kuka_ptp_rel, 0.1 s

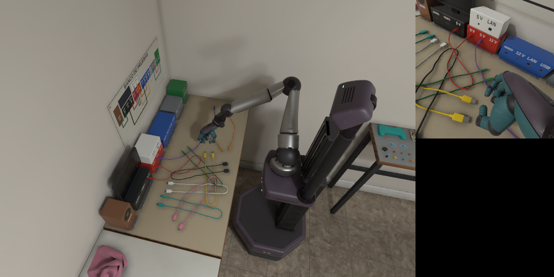R joints 81 53 76 112 -34 30 0, 496 -67 62, -10 36 -93, 98 17 -4, 10, tips 17 29 106, 17 64 108, 6 43 74, -10 40 66, -21 39 59. Torso joints 586. Base. Camera 287 805 1220, 14 -61 -78, -97 -23 0

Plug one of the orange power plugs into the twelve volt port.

PTP_REL {A1 1.42, A2 2.97, A3 1.32, A4 -0.81, A5 0.08, A6 3.78, A7 -5.01}
GRIP(9.7)
